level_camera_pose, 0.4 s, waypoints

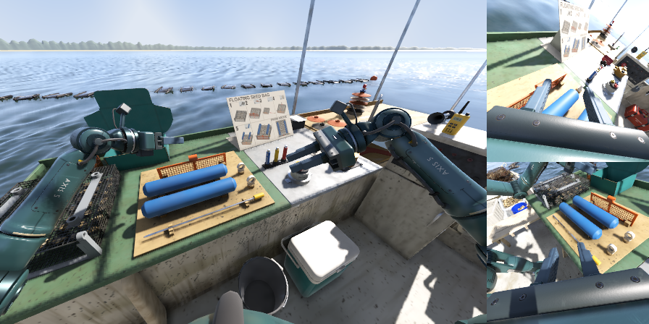R 128 238 342, -87 49 5, 3 -5 100, 34. L -235 251 491, 54 38 75, 84 -22 -50, 56. Base. Head -4 35. Camera 484, 0 57 82, 100 0 0
R532560336413549505503495600034 L441563373554538575584478450056 B500500500 E500500

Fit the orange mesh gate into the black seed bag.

R521590354432571484469492595034 L444573387516553583598484491056
